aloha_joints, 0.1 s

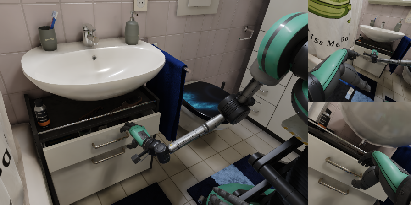R joints 19 16 -10 70 -68 -72 116, 517 -479 114, 30 -61 -74, 14 -74 66, 59, tips 15 10 124, 21 84 125, 4 84 125, -12 84 122, -28 86 109. L joints 10 33 -11 127 83 -60 0, 398 34 349, -30 -71 -64, -80 55 -23, 96, tips 15 12 123, 21 -106 124, 4 -106 125, -13 -107 122, -28 -104 102. Torso joints 115. Camera 718 202 797, -35 -75 -56, -92 38 8
[0.179, 0.578, -0.190, 2.217, 1.448, -1.054, 0.004, 1.00, 0.015, 0.012, 0.123, 0.021, -0.106, 0.124, 0.004, -0.106, 0.125, -0.013, -0.107, 0.122, -0.028, -0.104, 0.102, 0.336, 0.281, -0.167, 1.226, -1.180, -1.253, 2.024, 0.61, 0.015, 0.010, 0.124, 0.021, 0.084, 0.125, 0.004, 0.084, 0.125, -0.012, 0.084, 0.122, -0.028, 0.086, 0.109, 0.115]

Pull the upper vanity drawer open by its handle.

[0.205, 0.629, -0.179, 2.289, 1.457, -1.031, 0.062, 1.00, 0.015, 0.012, 0.123, 0.021, -0.106, 0.124, 0.004, -0.106, 0.125, -0.013, -0.107, 0.122, -0.028, -0.104, 0.102, 0.308, 0.262, -0.105, 1.351, -1.198, -1.246, 1.957, 0.61, 0.015, 0.010, 0.124, 0.021, 0.084, 0.126, 0.004, 0.084, 0.125, -0.012, 0.084, 0.122, -0.028, 0.087, 0.109, 0.094]
